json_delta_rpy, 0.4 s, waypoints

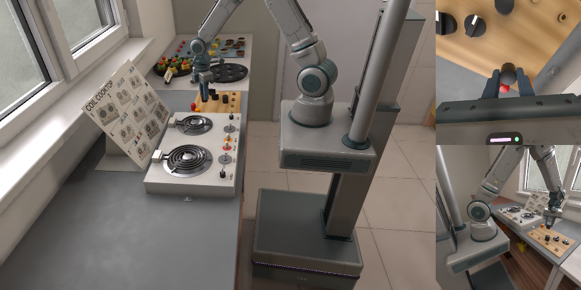R 506 -133 72, 0 0 -100, -61 79 0, 28. Base. Camera 214 990 668, 17 -78 -60, -98 -18 -4

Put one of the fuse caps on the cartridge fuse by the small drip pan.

{"arm": {"position": {"x": -72.1, "y": 76.6, "z": 35.0}, "rotation": {"roll": 0.1, "pitch": 0.4, "yaw": 45.5}, "grip": 0.22}}
